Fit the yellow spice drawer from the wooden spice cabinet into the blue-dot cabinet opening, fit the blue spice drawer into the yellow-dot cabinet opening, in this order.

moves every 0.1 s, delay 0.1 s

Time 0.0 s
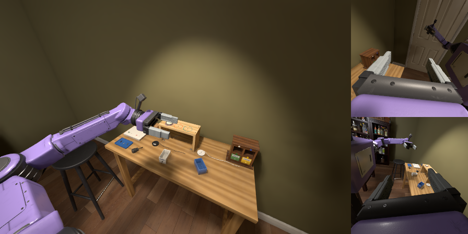C530 R598562263419507559552462576094e612598163 L495562342595512471471500404094e385572300

hold
B505500502
B517500508
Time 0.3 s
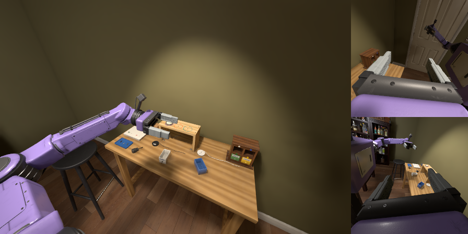C529 R598561263419507559552462576094e613598164 L495562342595512471471500404094e385572300

B532500515
B546501522
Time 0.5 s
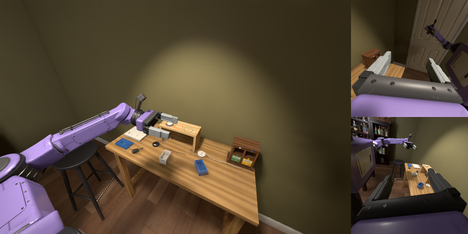C529 R599561263420507559552461576094e613598165 L496561343595512471471501404094e386572302

B555501526
L501502505 B559502527
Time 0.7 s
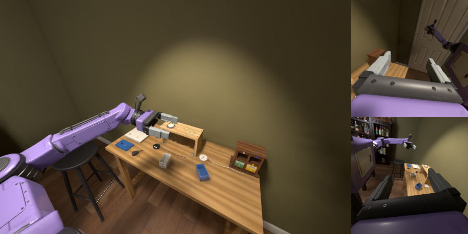C529 R598562263420507559552462576094e612598164 L495562342595512471471500404094e385572300

B555501525
R498499498 B546501521
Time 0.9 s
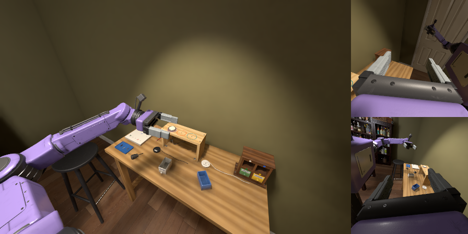C530 R598562263419507559552462576094e612597162 L495562342595512471471499404094e384572299

B531501514
B515500507
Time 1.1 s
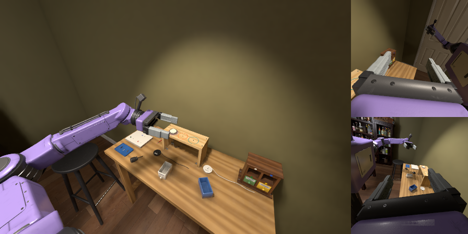C530 R598562263419507559552462576094e612597162 L495562342595512471471499404094e384572298

hold
R498498494
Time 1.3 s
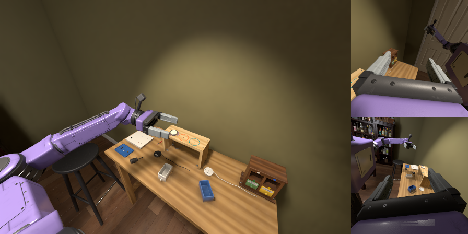C530 R598562263419507559552462576094e612597162 L495562342595512471471500404094e384572299

hold
hold
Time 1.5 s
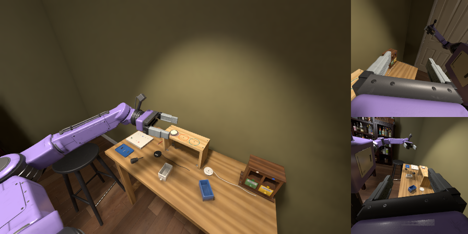C529 R598561263419507559552461576094e613598164 L495562342595512471471500404094e385572301

hold
hold
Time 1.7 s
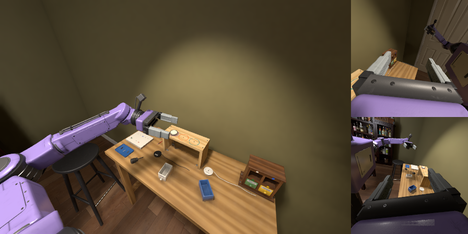C530 R598562263419507559552462576094e612597163 L495562342595512471471500404094e385572299

hold
L500499498
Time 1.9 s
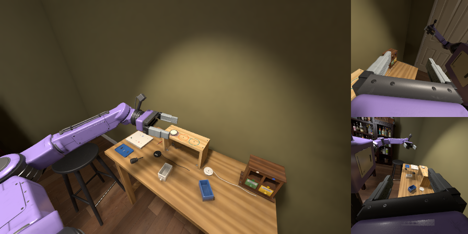C530 R598562263419507559552462576094e612597163 L495562342595512471471500404094e385572300

hold
hold
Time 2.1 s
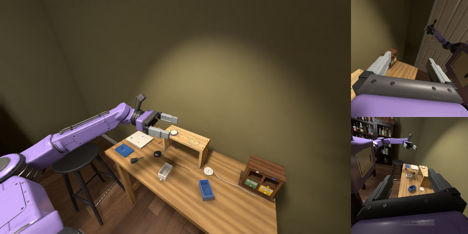C529 R598562263419507559552462576094e613598164 L495562342595512471471500404094e385572300

hold
hold
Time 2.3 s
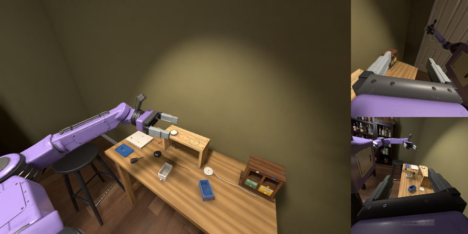C530 R598562263419507559552462576094e612597163 L495562342595512471471500404094e385572300

hold
R499498513498503505496
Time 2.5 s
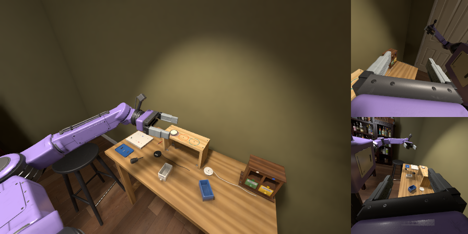C530 R598562263419507559552462576094e613598163 L495562342595512471471500404094e385572300

R497496529495507510490
R496496549492512517500
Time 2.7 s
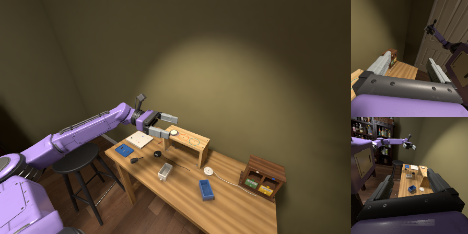C529 R598561266421505561556465576084e613597164 L495562342595512471471500404094e385572300

R496497562490516521493
R497505570488520522500
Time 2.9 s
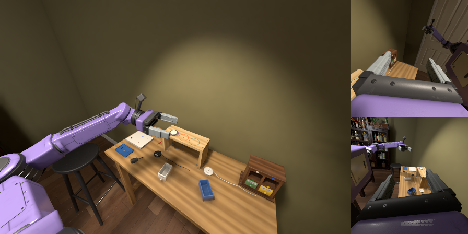C530 R597560275425500566564475573077e615594166 L495562342595512471471500404094e385572300

R500514573487522521494
R502525571486525519500
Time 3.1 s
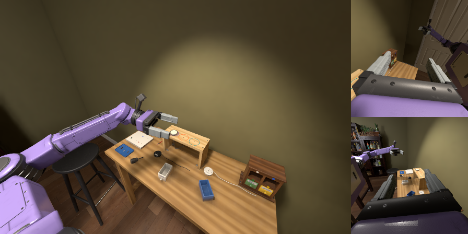C530 R597562287433497574574489567071e617590168 L495562342595512471471500404094e385572300

R504535569486526517494
R506546564485528515500
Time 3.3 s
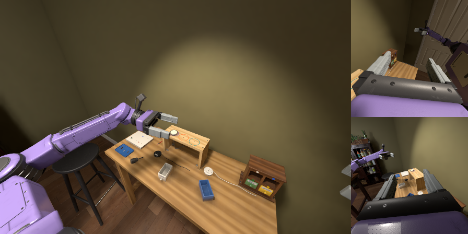C530 R597566298443497582582501557065e619586171 L495562342595512471471500404094e385572300

R506553558484528512493
R507554546485526509500
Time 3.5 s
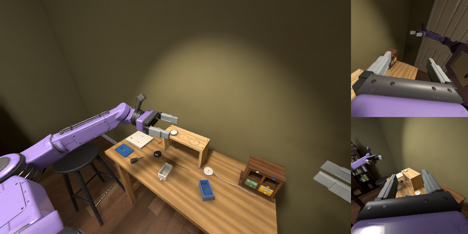C530 R598574308456501590589512544058e621582175 L495562342595512471471500404094e385572300

R506550536487522506500
R505545528489519504500
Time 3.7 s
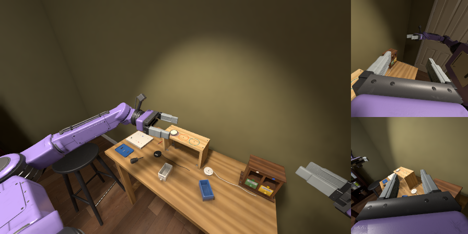C530 R599582314468507594593519531058e623579178 L495562342595512471471500404094e385572300

R504548525489518503494
R508559524487522502500e502436545
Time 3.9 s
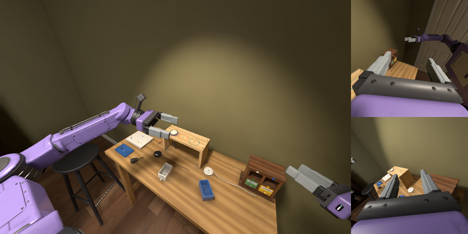C530 R599589318476511596595522521052e624574183 L495562342595512471471500404094e385572300

R511573522483526500494e496426562
R512581517481528499500e489427578
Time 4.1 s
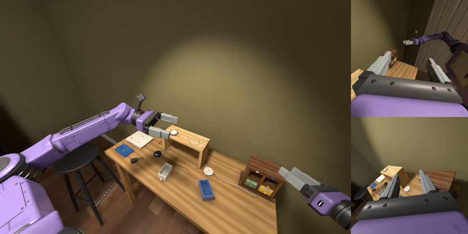C529 R600597322484517597596524511046e624570186 L495562342595512471471500404094e385572300

R512585510480529497494e482440587
R511586503479528495500e476456592
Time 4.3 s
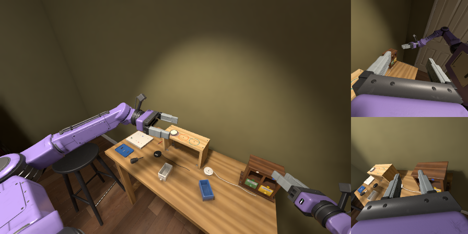C530 R602613325503529596597524490040e622554203 L495562342595512471471500404094e385572300

R509585494478528493494e471472592
R507583487478527492500e467486589
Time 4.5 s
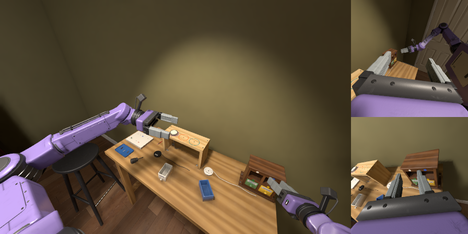C530 R604626325517539590595519474034e618548217 L495562342595512471471500404094e385572300

R507578484479525492496e467500582
R509571488482521492500e470512572
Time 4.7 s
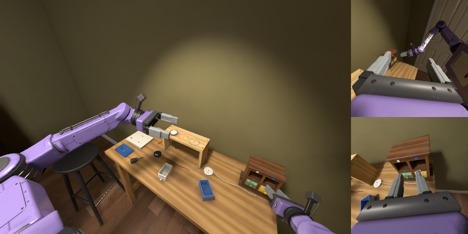C530 R605639323531548582590511459030e613547231 L495562342595512471471500404094e385572300

R512561498486516494500
R514548510491510496500
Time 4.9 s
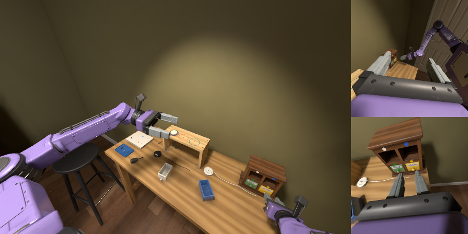C530 R606647321539552576587505451030e611548236 L495562342595512471471500404094e385572300

R515536517
R514526519
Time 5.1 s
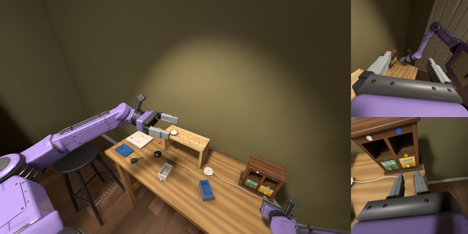C530 R609656324545555570584501446030e608555246 L495562342595512471471500404094e385572300

R511517516499501500500
R507509510
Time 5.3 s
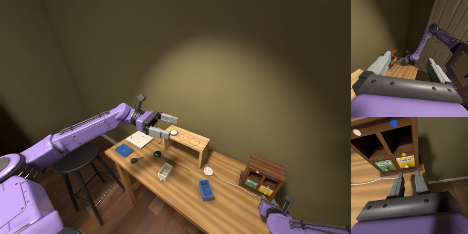C530 R611659327545556570584500445030e607558248 L495562342595512471471500404094e385572300

hold
hold
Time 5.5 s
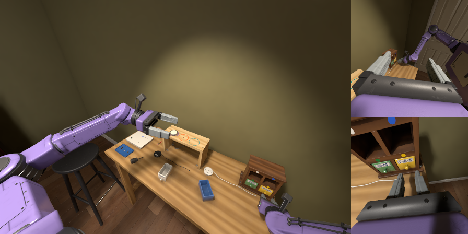C530 R612660328546556569584500445030e607559249 L495562342595512471471500404094e385572300

hold
hold
R502504505499500501500
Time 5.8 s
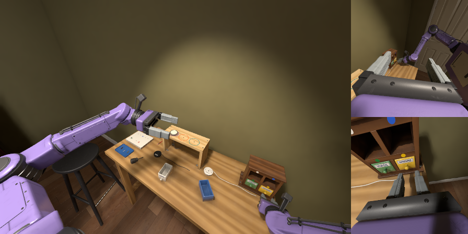C530 R612660328545556569584500445030e607559249 L495562342595512471471500404094e385572300

R503507510
R505509515498501502500
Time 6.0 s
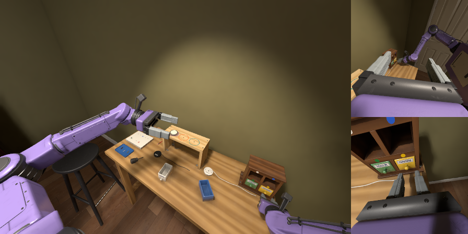C530 R613661329545557569583500445030e607560249 L495562342595512471471500404094e385572300

R507509517498501501500
R507507516498501501500
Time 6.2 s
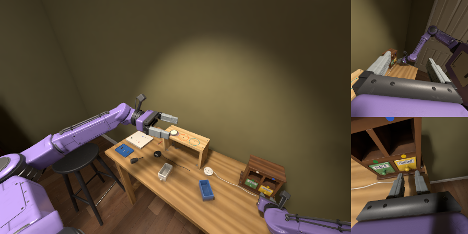C530 R614663332545558568583500444030e607562250 L495562342595512471471500404094e385572300

R507504512
R505501508
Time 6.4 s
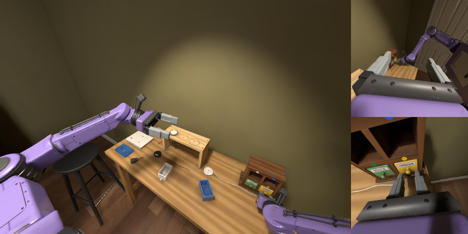C530 R615664334545558567583500444030e606563252 L495562342595512471471500404094e385572300

R503500505
hold
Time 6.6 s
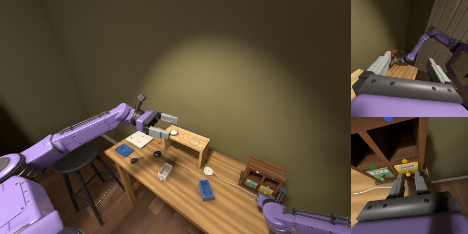C530 R615664335545559567583500444030e606563252 L495562342595512471471500404094e385572300

hold
hold
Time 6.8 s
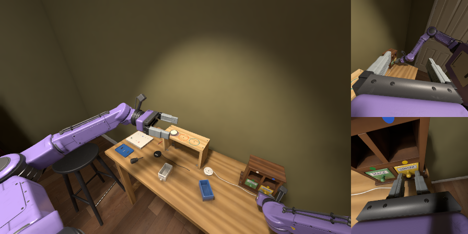C530 R615664336545559567583500444030e606564252 L495562342595512471471500404094e385572300

R500500500500500500470
hold
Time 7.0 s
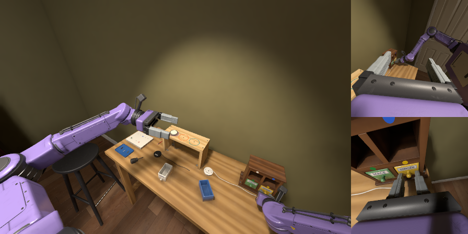C530 R615664336545559567583500444028e606564252 L495562342595512471471500404094e385572300

hold
hold
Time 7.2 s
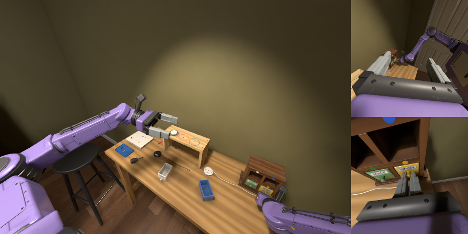C530 R615664336545559567583500444011e606564252 L495562342595512471471500404094e385572300

R500500499
R497500495
R494500489e499494499
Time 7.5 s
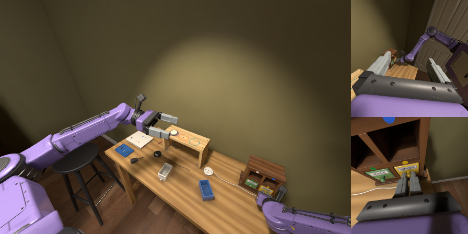C530 R615664336545558567583500444011e606564252 L495562342595512471471500404094e385572300

R489500483
R486500478
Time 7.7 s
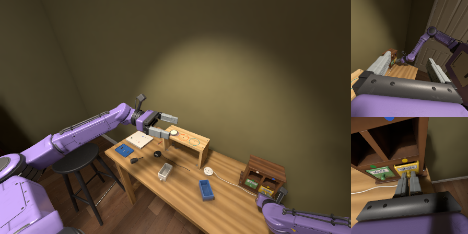C530 R614664334545558568583500444011e606563252 L495562342595512471471500404094e385572300

R486500480
R489499484
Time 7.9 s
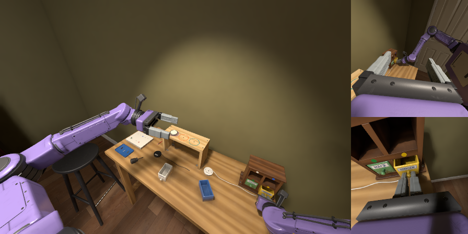C530 R612664330545559567583500444011e606561251 L495562342595512471471500404094e385572300

R494499491
R497500495500500500540
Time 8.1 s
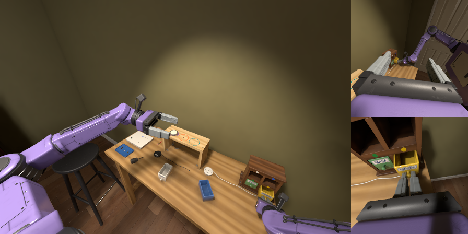C530 R610664328545559567583500444011e606561251 L495562342595512471471500404094e385572300

R499500498500500500540
R499500498500500500540
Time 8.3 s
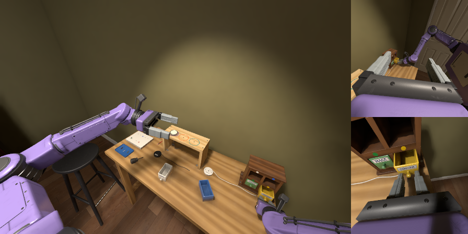C530 R610664327545559567583500444051e606561251 L495562342595512471471500404094e385572300

R499500499500500500521
hold
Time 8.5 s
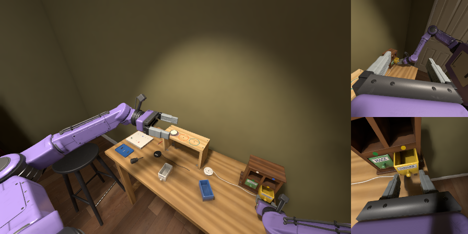C530 R610664327545559567583500444072e606561251 L495562342595512471471500404094e385572300

R500500500
R501500501
R505498506
